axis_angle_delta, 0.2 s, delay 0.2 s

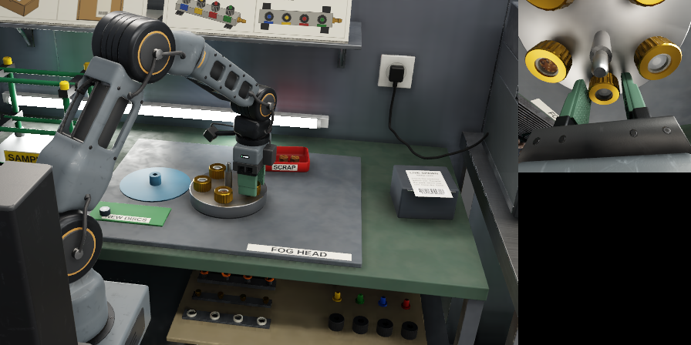R 470 -245 65, 0 0 -100, 99 -16 0, 43. Base. Camera -670 -404 698, 88 11 -47, 14 -99 3

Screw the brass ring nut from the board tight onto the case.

position: 0.0 0.0 0.0; rotation: 0.00 0.00 1.00 54.6
base: 0.0 0.0 0.0
